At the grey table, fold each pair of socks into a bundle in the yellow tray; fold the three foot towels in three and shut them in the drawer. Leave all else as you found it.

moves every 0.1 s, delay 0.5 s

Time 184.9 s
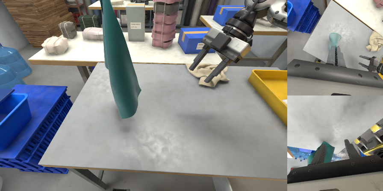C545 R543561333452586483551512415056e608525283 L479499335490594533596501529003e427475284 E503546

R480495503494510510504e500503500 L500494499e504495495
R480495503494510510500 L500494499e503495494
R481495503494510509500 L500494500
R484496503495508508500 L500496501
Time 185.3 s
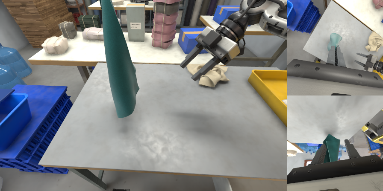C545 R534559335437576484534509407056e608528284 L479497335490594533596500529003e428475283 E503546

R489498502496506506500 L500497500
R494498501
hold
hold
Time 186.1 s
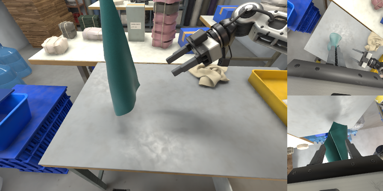C545 R521555337419558490512500401060e607531284 L479493335490594533596500529003e430473282 E503546

hold
hold
hold
hold
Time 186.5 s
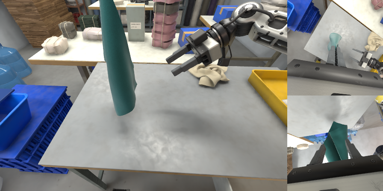C545 R521555337419559490512500401060e607531284 L479493335490594533596500529003e430473282 E503546

hold
hold
hold
R500501500 L500499500500503500500
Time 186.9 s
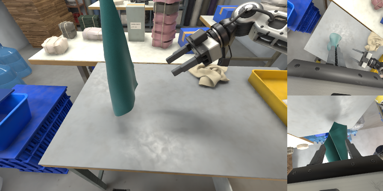C545 R521555337419559490512500401060e607531284 L479493335490594533596500529003e430473282 E503546

R499502500500499501500 L499499499500506500500
R498502499 L499500498499509500500
R497502499500498501500 L499500498498510500500
R498503500 L499500498498511500500
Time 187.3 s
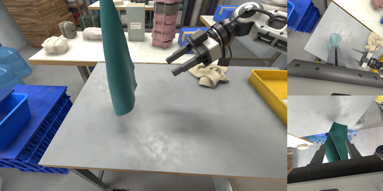C545 R521555337419559490512500401060e607531284 L479493335490594533596500529003e430473282 E503546

R498503500500498501500 L499500498499511500500
R498502500 L499500498499511500500
R498502500500498500500 L499500498499511501500
R498503500500498500500 L499500498499511501500
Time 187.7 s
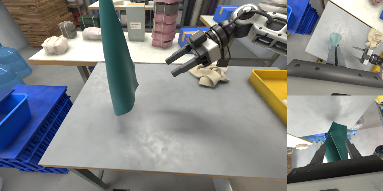C545 R520556337419558489514500401060e607532285 L479493335494594532598500518003e428474282 E503546

R497503500500498501500 L499500498499511500500
R497503499500498501500 L498500498498511500500
R498503499500498501500 L499500498498511500500
R498502500500498501500 L499500498499511500500
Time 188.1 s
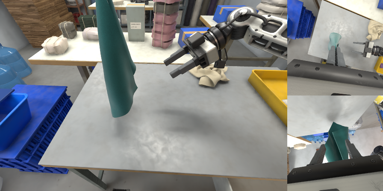C545 R519557337419557487516500401060e606533286 L478493334499595531600501501003e425475283 E503546

R498502500 L499500497499511500500
R498503500499498500500 L498500497499511500500
R498503500 L499500498499511500500
R498503500500498501500 L499500498498511501500e497501500
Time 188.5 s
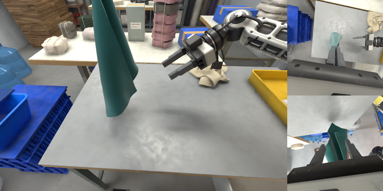C545 R518559336419556484519500402060e605534286 L478493333504596529599501484003e423477283 E503546

R498503499500498501500 L499499498498511501500
R498503499500498501500 L499499497499511500500
R498503500500498501500 L498500498499511500500
R498502500 L499500498499509500500
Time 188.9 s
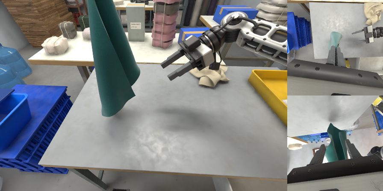C545 R517560336419555482522500402060e604535287 L477493332508596527595501470003e421478284 E503546

R499501500500499500500 L500500499499506500500
L499500499
L499500500500501500500
hold
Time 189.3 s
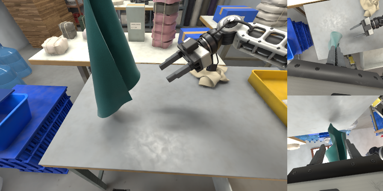C545 R516561336418554479525500403060e602536288 L476494331512597523588500452003e419479285 E503546

hold
hold
hold
R499500499
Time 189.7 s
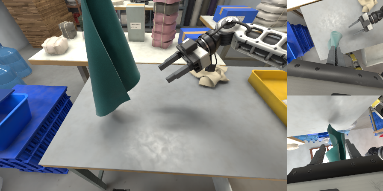C545 R516562336419554478526500403060e602537289 L476494330513597521585500447003e419480285 E503546

hold
hold
hold
hold
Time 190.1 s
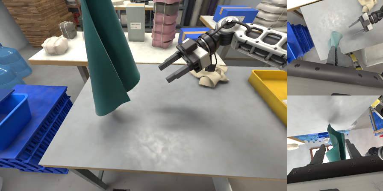C545 R516562336419554478526500403060e602536289 L476494330513597521585500447003e419480285 E503546

hold
hold
hold
hold
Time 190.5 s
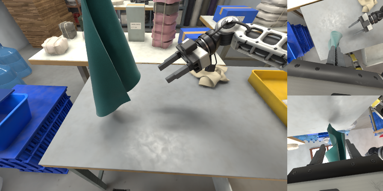C545 R516562336419554478526500403060e602536289 L476494330513597521585500447003e419480285 E503546

hold
hold
hold
hold
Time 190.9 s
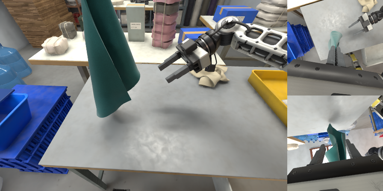C545 R516562336419554478526500403060e602536289 L476494330513597521585500447003e419480285 E503546

hold
hold
R494501496499499502497
R488503491499499504492
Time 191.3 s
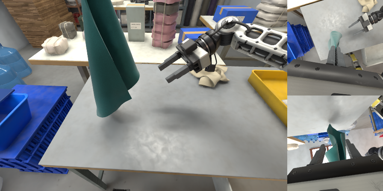C545 R516562336419554478526500403060e602537289 L476494330513597521585500447003e419480285 E503546

R483506487498499506500
R480507484498498508495
R477508483498498508500
R477507484498498508495
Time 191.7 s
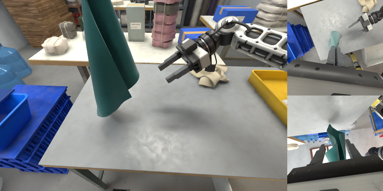C545 R515562335418553478526500404057e601537289 L476494330513597521585500447003e419480285 E503546

R477507485498498507500
R477508486498499507500
R476509488e492508504
R475509491499500501497
